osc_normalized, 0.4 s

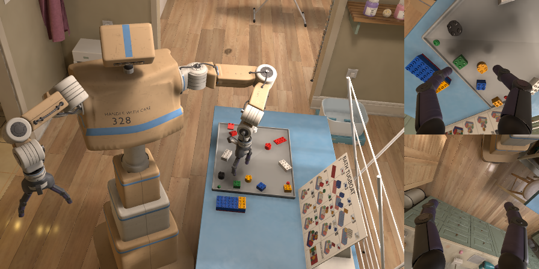R 406 -393 368, 0 0 -100, 0 100 0, 126, tips 0 -74 146, 0 74 147. L 247 424 95, 1 0 -100, -47 88 0, 80, tips 0 50 146, 0 -47 147. Base. Camera 1354 -311 1431, -68 33 -66, 40 92 5

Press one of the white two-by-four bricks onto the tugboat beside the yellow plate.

[0.000, 0.000, 0.000, 0.000, 0.000, 0.000, -1.00, 0.000, 0.000, 0.000, 0.000, 0.000, 0.000, -0.548, 0.080, -0.052, 0.003, 0.013, 0.191, -0.10, 0.000, -0.051, -0.004, 0.000, 0.029, 0.000, 0.000, 0.000, 0.000]
